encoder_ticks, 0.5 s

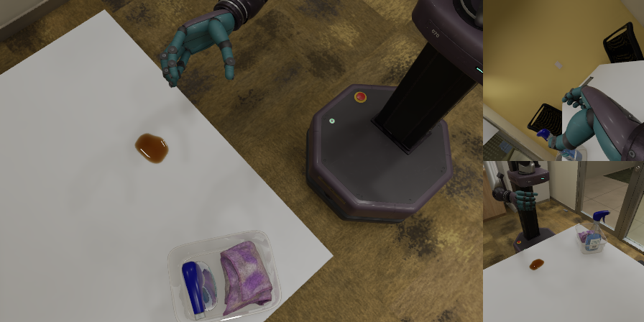R joints 68 58 29 97 101 63 -75, 589 -221 333, 58 81 0, 81 -58 12, 78, tips 15 0 124, 21 92 126, 4 94 125, -12 95 122, -28 94 107. Torso joints 707. Camera 789 112 922, -23 -27 -93, -76 65 0
2818,2712,2383,3154,3195,2764,1190,78,15,0,124,21,92,126,4,94,125,-12,95,122,-28,94,107,707

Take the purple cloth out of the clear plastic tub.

2646,2626,2378,3291,3612,2551,845,66,15,7,125,21,88,126,4,87,125,-13,88,122,-27,90,109,707
